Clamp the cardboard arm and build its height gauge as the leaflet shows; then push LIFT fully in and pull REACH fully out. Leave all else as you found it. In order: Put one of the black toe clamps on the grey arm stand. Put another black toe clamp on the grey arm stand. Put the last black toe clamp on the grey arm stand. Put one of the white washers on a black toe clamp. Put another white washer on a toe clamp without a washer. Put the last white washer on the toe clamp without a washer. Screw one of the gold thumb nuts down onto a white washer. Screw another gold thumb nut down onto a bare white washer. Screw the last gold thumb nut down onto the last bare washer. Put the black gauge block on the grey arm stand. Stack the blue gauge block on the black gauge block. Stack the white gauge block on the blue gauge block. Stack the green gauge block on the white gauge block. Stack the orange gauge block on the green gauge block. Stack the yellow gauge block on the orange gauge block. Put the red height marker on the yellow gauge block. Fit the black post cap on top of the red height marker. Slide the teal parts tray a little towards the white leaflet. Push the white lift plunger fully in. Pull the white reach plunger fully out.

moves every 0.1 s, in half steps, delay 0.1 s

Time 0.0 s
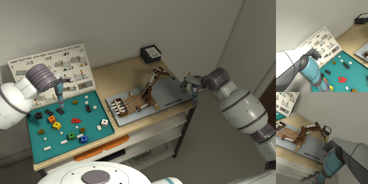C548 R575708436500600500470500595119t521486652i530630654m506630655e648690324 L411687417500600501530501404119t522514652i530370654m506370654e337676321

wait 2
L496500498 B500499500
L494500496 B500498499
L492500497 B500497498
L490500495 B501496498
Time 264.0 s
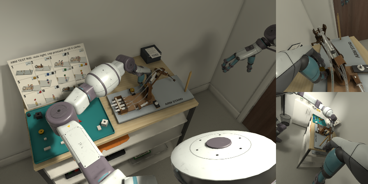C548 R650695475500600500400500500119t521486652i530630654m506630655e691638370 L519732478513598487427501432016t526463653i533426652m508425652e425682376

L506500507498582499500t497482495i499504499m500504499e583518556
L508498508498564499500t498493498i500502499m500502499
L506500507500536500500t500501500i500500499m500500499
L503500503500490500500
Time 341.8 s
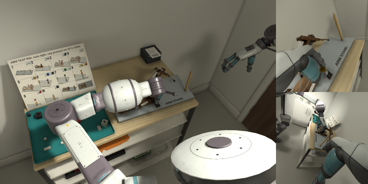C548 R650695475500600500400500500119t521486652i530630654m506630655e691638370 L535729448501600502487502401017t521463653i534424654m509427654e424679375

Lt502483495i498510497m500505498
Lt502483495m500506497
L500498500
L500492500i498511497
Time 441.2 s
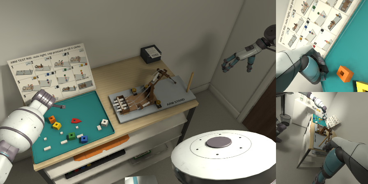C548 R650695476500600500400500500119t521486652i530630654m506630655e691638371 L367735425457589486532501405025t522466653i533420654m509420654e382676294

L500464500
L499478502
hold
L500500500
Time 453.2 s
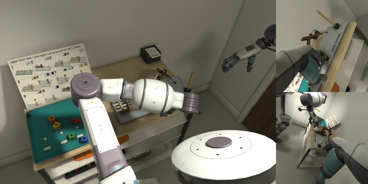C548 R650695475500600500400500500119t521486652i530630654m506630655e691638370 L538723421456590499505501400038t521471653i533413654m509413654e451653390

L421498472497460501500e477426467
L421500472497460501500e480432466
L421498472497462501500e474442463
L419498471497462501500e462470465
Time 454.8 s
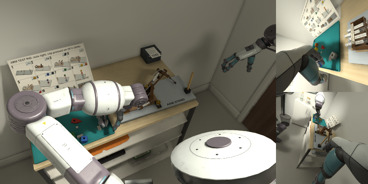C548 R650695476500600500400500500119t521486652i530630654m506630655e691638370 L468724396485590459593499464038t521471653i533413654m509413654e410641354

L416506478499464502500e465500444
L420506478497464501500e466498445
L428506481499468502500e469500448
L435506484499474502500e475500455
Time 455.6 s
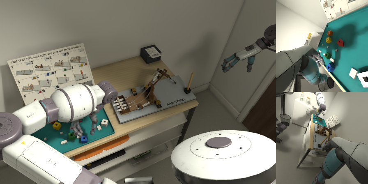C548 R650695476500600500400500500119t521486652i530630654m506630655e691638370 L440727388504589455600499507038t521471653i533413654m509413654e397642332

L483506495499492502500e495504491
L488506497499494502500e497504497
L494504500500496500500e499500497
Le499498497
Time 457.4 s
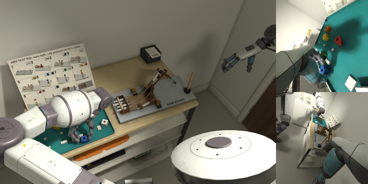C548 R650695476500600500400500500119t521486652i530630654m506630655e691639370 L436740388506589455599500513038t521471653i533413654m509413654e395650332

L500502500
Lt500498500m500502500
Lt500495500i500503500m500505500
hold
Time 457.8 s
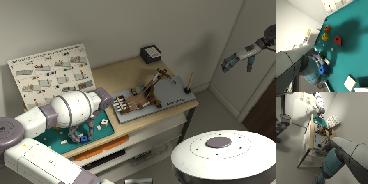C548 R650695476500600500400500500119t521486652i530630654m506630655e691639371 L436740388506589455599500513036t521470653i533413654m509414654e395650332

Lt500495500i500503500m500505500
Lt500496500i500503500m500505500
Lt500501500i500503501m500501500
Li500503501
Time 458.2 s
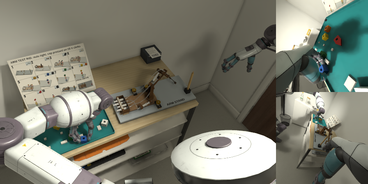C548 R650695476500600500400500500119t521486652i530630654m506630655e691639371 L436740388506589455599500513028t521466653i533417654m509419655e395650332

Lt500499499i500499500m500502499
Lt501492499i500501499m500504499
Lt501487497i500503498m500506498
Lt501485496i500506498m499508497
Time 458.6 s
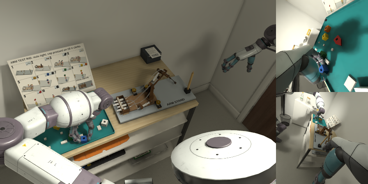C548 R650695476500600500400500500119t521486652i530630654m506630655e691639370 L436740388506589455599500513027t522466653i533418654m509419655e395650332

hold
Lt501487497i499506499
L500494500
L500488500
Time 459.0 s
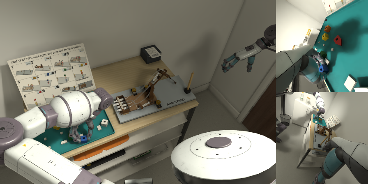C548 R650695476500600500400500500119t521486652i530630654m506630655e691639370 L436740388506589455599500513025t522465653i534418654m509420654e395650332

L500484500
L500480500
L500470500
L500462500e503474493
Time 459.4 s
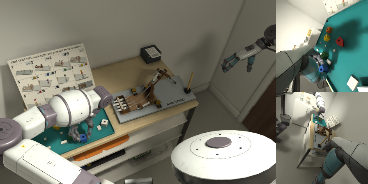C548 R650695476500600500400500500119t521486652i530630654m506630655e691639370 L436736388506589456599500513025t522465653i533418654m509420654e395649331

L500460500e507464494
L499462502e507466494
L500478500e505480498
hold
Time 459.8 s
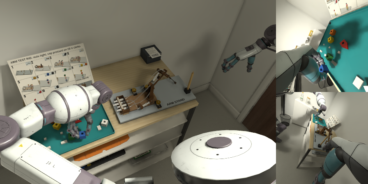C548 R650695475500600500400500500119t521486652i530630654m506630655e691638371 L436728388506590456599500513025t522465653i533418654m509420654e395643330

hold
hold
hold
L523492514500512500500
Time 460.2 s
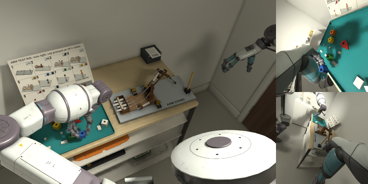C548 R650695476500600500400500500119t521486652i530630654m506630655e691638371 L436728388506589455599500513025t522465653i533418654m509420654e396642329

L546486525500526500500
L562482534500532500500e528488548
L567480536501534498500t500487497e531488550
L567480536501536498500e538478550
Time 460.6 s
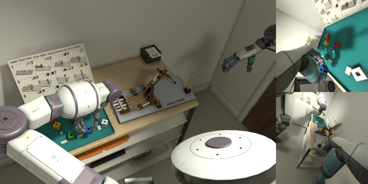C548 R650695476500600500400500500119t521486652i530630654m506630655e691638371 L446725393498589455600500494025t522465653i533418654m509420654e400640336

L567478536501536498500e539470546
L567478536500536500500e540468545
L567478536500536500500e543470544
L567480536501536498500e540474538
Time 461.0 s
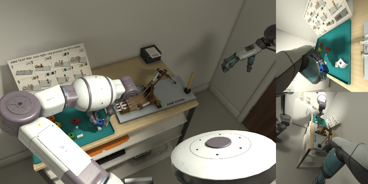C548 R650695476500600500400500500119t521486652i530630654m506630655e691638371 L460720402485589457594500467025t521465653i533419654m509420654e409634347

L567480536501536498500
L565480536501536498500
L566480534501536498500
L566480534501534498500e540478529
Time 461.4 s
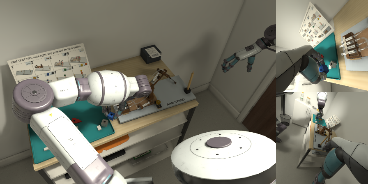C548 R650695476500600500400500500119t521486652i530630654m506630655e691638371 L474716410474589463582499442025t521465653i533419654m509420654e418629356

L567480536501534498500e541476528
L567480536501536498500e538480524
L565480536501536498500e535482521
L565480536501536498500e533484520
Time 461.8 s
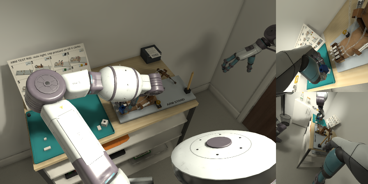C548 R650695476500600500400500500119t521486652i530630654m506630655e691638371 L489711418465589471563499422025t521465653i533419654m509420654e427624363

L565480536501536498500e531488519
L566482534501536498500e530488517
L564482533501536498500e525496517
L564480535501536498500e512520522
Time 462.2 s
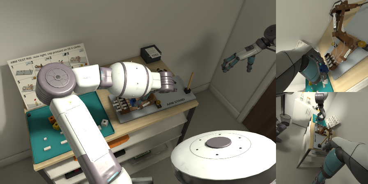C548 R650695476500600500400500500119t521486652i530630654m506630655e691639371 L503707426458589481539499408025t521465653i533419654m509420654e435621367

L564480535501536498500e510524524
L563482537501536498500e517510518
L564482535503536499500e520502515
L564482533503536499500e511526522
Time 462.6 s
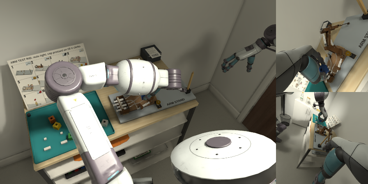C548 R650695476500600500400500500119t521486652i530630654m506630655e691638371 L517703434455589493513499401025t521465653i533419654m509420654e440623372

L563480535501536498500e505536524
L561484536501536498500e512520518
L563484537501536498500e516504513
L564482535501536498500e517502511
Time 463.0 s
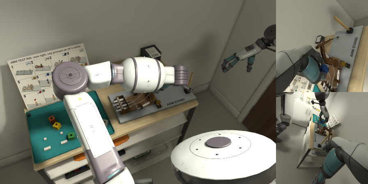C548 R650695476500600500400500500119t521486652i530630654m506630655e691639370 L532699442454589506485499401025t521465653i533419654m509420654e444628377

L563482535501536498500e517502511
L561484536501536498500e516508513
L560482538501536498500e514508512
L561486536501538498500e516510513
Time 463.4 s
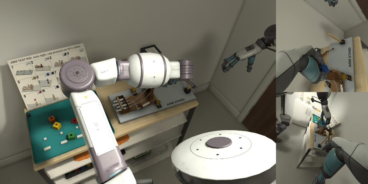C548 R650695475500600500400500500119t521486652i530630654m506630655e691638370 L546695450457589518459499409025t521465653i533419654m509420654e449628380

L563484537502538496500e518510514
L563484537502536496500e518510514
L561484536501536498500
L561488536501536498500
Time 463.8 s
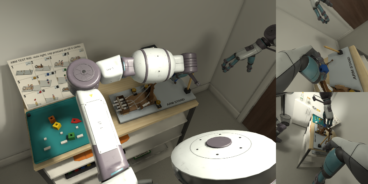C548 R650695476500600500400500500119t521486652i530630654m506630655e691638371 L561691458464589529435499424025t521465653i533419654m509420654e454629384

L560488538501536498500
L560490538501536498500
L558492537501534498500e529518519
L552494532501530498500e528516516
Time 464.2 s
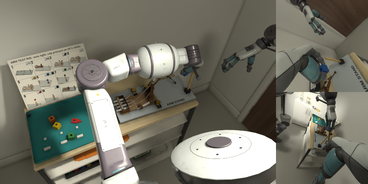C548 R650695476500600500400500500119t521486652i530630654m506630655e691638371 L575689466473589538417499444025t521465653i533419654m509420654e460634388

L544496529501526498500e525522517
L534500523499522497500t499487497m500508497e520522515
L525502519501516498500
L519506512501512498500
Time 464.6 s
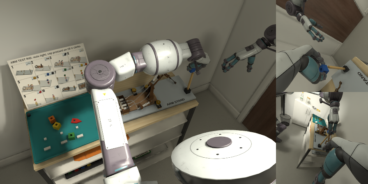C548 R650695476500600500400500500119t521486652i530630654m506630655e691638370 L584688472481589542408499460025t521465653i533419654m509420654e467638392

L514506508501510498500
L508506506501508498500
L505506504500506500500
L503504503
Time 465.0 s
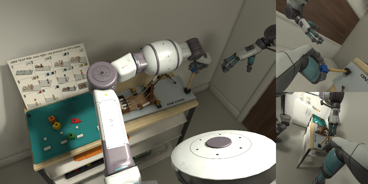C548 R650695476500600500400500500119t521486652i530630654m506630655e691638370 L587689474484589544406500467025t520465653i533419654m509420654e468641394

hold
hold
L500500500
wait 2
L503504499501496498500
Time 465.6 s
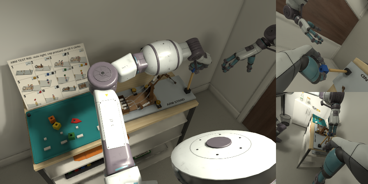C548 R650695476500600500400500500119t521486652i530630654m506630655e691638370 L587690474484589544406500467025t520465653i533419654m509420654e469641394

L503508499501492498500t501487497
L501512498
L501514498
L500514500
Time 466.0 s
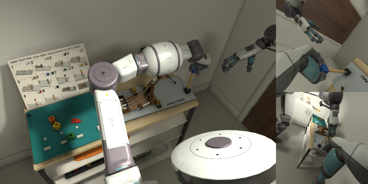C548 R650695476500600500400500500119t521486652i530630654m506630655e691638371 L588691474484589543407500464025t521465653i533419654m509420654e469641394

L500512500
L500510500
L500508500e501494498
L500506500e501492498
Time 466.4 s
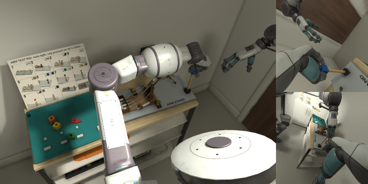C548 R650695476500600500400500500119t521486652i530630654m506630655e691638371 L588694474484589543407500464025t521465653i533419654m509420654e469643394

L501504498e498500499
Le501506503
hold
hold
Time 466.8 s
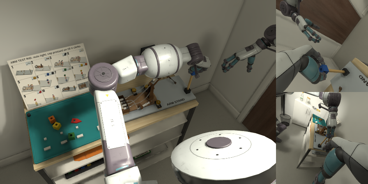C548 R650695476500600500400500500119t521486652i530630654m506630655e691639370 L588695474484589543407500464025t521465653i533419654m509420654e469643394

hold
L500520500
L500544500
L502562501e501524507
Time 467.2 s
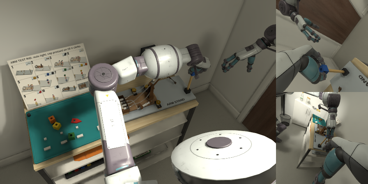C548 R650695475500600500400500500119t521486652i530630654m506630655e691638371 L588698474484589543407500464025t521465653i533419654m509420654e469644395

L502568501
L503568499t502487497
L501570498
L500570500e500532506
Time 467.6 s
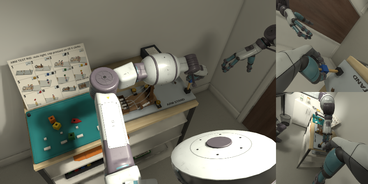C548 R650695475500600500400500500119t521486652i530630654m506630655e691638371 L588712474484589543407500464025t521465653i533419654m509420654e469650396

L502568501e502528505
L503556499
L501542498
L501534498
